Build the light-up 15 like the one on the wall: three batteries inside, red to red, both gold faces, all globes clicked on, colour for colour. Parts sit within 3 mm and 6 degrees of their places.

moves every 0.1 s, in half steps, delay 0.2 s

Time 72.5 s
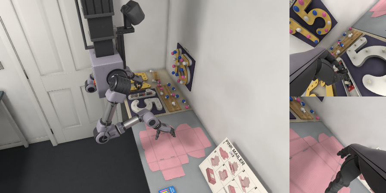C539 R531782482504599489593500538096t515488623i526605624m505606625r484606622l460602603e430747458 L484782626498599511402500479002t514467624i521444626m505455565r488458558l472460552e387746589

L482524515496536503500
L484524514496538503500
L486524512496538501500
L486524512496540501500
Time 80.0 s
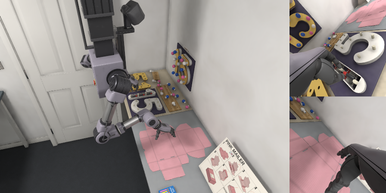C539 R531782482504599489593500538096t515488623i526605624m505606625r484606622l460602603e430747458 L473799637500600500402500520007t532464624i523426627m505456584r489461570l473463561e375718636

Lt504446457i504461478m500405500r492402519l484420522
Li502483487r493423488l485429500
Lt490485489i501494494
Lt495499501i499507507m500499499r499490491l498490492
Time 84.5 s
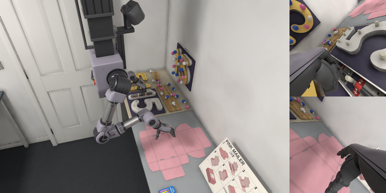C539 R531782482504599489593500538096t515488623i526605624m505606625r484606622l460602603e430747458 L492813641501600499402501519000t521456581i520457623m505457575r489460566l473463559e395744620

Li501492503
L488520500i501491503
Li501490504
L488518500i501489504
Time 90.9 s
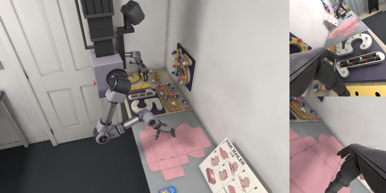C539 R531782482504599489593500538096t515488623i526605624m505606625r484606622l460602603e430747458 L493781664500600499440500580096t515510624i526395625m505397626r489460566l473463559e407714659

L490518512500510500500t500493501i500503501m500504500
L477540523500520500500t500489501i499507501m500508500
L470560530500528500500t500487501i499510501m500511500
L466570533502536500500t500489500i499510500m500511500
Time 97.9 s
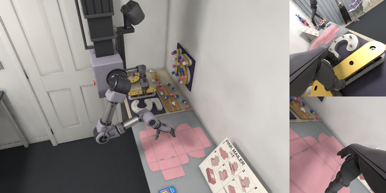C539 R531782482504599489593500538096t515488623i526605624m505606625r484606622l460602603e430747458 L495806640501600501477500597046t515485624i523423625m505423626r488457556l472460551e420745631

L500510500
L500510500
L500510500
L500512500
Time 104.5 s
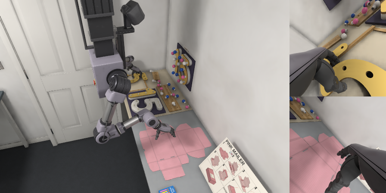C539 R531782482504599489593500538096t515488623i526605624m505606625r484606622l460602603e430747458 L477817722500600500401500484064t515493624i524413626m505413626r489460566l473462559e434724656

Lt500495500i500504500m500505500
Lt500496500i500504500m500506500
Lt500496500i500505500m500506500
Lt500496500i500505500m500506500
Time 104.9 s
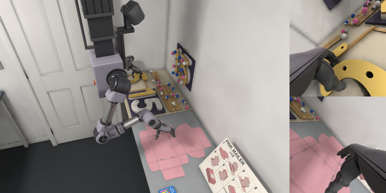C539 R531782482504599489593500538096t515488623i526605624m505606625r484606622l460602603e430747458 L477817722500600500401500484055t515488624i524417626m505418626r489460566l473462559e434724656

Lt500501500i500505500m500500499
Li500502500
Lt501492499i500503499m500505498l500500499
Lt501482498i500507499m500510498r500500497l500500497
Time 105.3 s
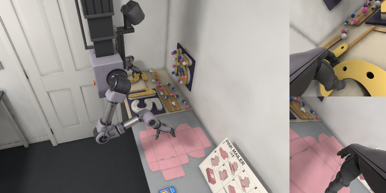C539 R531782482504599489593500538096t515488623i526605624m505606625r484606622l460602603e430747458 L477817722500600500401500484050t515487624i523422626m505422625r489460566l473462559e434724656

Lt502476496i499510498m500512497
Lr500500497
Li499511498m500512497r500500497l500500498
Ll500500498
Lr500500497l500500498
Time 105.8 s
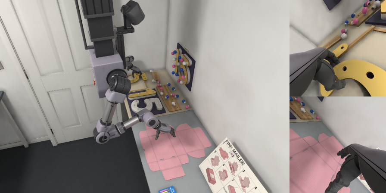C539 R531782482504599489593500538096t515488623i526605624m505606625r484606622l460602603e430747458 L477817722500600500401500484046t515485624i523423625m505424625r489460562l473462556e434724656

Lt502477496r500499497l500499498
hold
Lr500499498l500499498
hold
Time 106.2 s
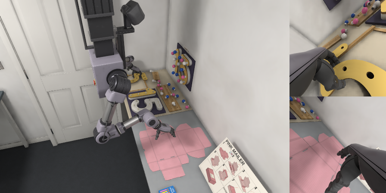C539 R531782482504599489593500538096t515488623i526605624m505606625r484606622l460602603e430747458 L477817722500600500401500484046t515485624i523423625m505424625r488459559l473461554e434724656

Lr500499498l500499498
hold
L500490500500498500500
L501478494
L505466475
L512458454
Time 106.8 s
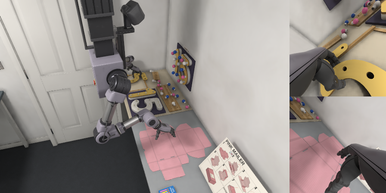C539 R531782482504599489593500538096t515488623i526605624m505606625r484606622l460602603e430747458 L477816722500600500401500483046t515485624i523423625m505424625r488458556l472460551e428725655

L519452435
L527448419
L531446405
L532448399498502500500
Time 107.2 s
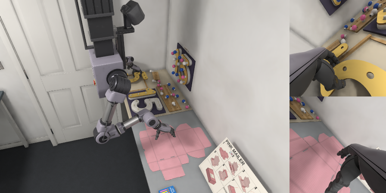C539 R530782482504599489593500538096t515488623i526605624m505606625r484606622l460602603e430747458 L478808714499600501401500483046t515485624i523423625m505424625r488458556l472460551e411723654

L534450398
L536450396498500498500
L532454399
L532456397
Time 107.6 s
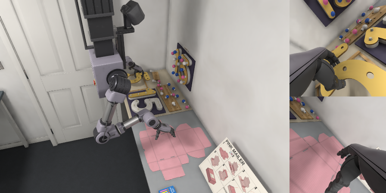C539 R531782482504599489593500538096t515488623i526605624m505606625r484606622l460602603e430747458 L484798694499600501401499484046t515485624i523423625m505424625r488458556l472460551e397714655

L532456397
L530458399
L526464412
L522472428
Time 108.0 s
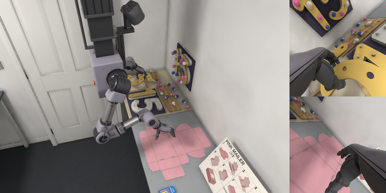C539 R531782482504599489593500538096t515488623i526605624m505606625r484606622l460602603e430747458 L491789673500600501401500484046t515485624i523423625m505424625r488458556l472460551e391713653

L514482456
L507490481
hold
hold
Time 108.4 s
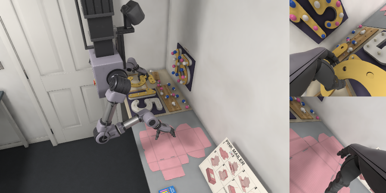C539 R531782482504599489593500538096t515488623i526605624m505606625r484606622l460602603e430747458 L495782657500600500401500483046t515485624i523423625m505424625r488458556l472460551e390721646

hold
hold
L500500500
L500502500
hold
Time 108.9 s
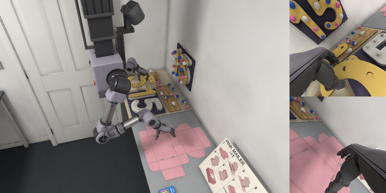C539 R531782482504599489593500538096t515488623i526605624m505606625r484606622l460602603e430747458 L495782657500600500401500484046t515485624i523423625m505424625r488458556l472460551e390721646

hold
hold
B500496500
B499483500
B497468500
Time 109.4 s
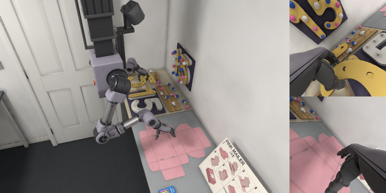C539 R531782482504599489593500538096t515488623i526605624m505606625r484606622l460602603e430747458 L495783657500600500401500484046t515485624i523423625m505424625r488458556l472460551e390722646

L503502492 B496457499
B496458499
B497469500
hold
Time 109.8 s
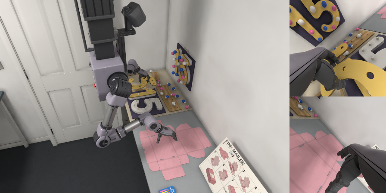C539 R533782471504599489593500538096t515488623i526605624m505606625r484606622l460602603e432747448 L497783647500600500401500484046t515485624i523423625m505424625r488458556l472460551e393722635

hold
hold
hold
hold
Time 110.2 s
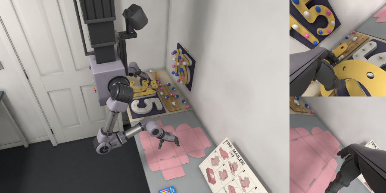C539 R534782464504599490593500538096t515488623i526605624m505606625r484606622l460602603e434747440 L499783639500600500401500484046t515485624i523423625m505424625r488458556l472460551e395722627

hold
hold
L501512482502498498500
L504526459504498497500
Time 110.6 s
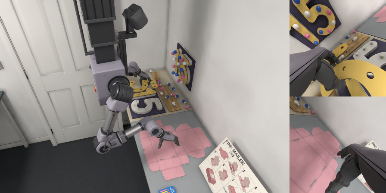C539 R534782464504599489593500538096t515488623i526605624m505606625r484606622l460602603e434747440 L499783639500600500401500484046t515485624i523423625m505424625r488458556l472460551e395722628

L510540430504496497500
L518546415
L526546410
L528546409
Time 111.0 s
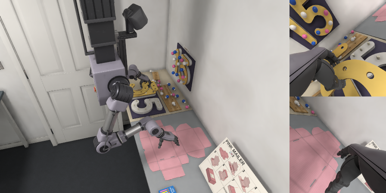C539 R534782464504599489593500538096t515488623i526605624m505606625r484606622l460602603e434747440 L500789630502600502402502482046t515485624i523423625m505424625r488458556l472460551e397742604

L530546411498502502500
L530548415496504503500
L526542438496504503500
L515536462
